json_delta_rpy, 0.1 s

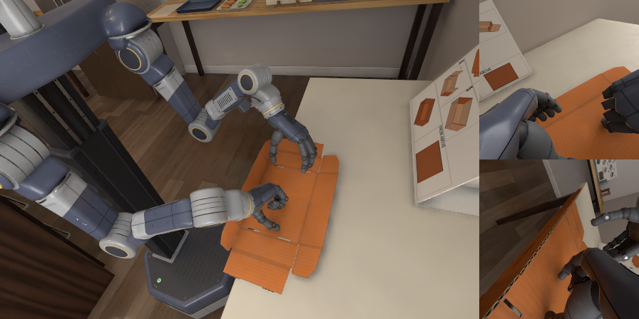R 524 -20 14, 51 3 -86, -4 100 1, 33, tips 11 13 124, 14 78 124, 6 44 72, -10 41 64, -21 40 58. L 525 102 81, -3 -34 -94, -99 15 -3, 73, tips 15 -3 125, 21 -91 126, 4 -91 125, -12 -91 122, -27 -93 108. Base. Camera 661 -337 600, -38 59 -72, 91 36 -19

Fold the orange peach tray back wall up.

{"right": {"grip": 0.42}, "left": {"position": {"x": 14.5, "y": -1.3, "z": -0.1}, "rotation": {"roll": 1.8, "pitch": 3.2, "yaw": 1.2}}}
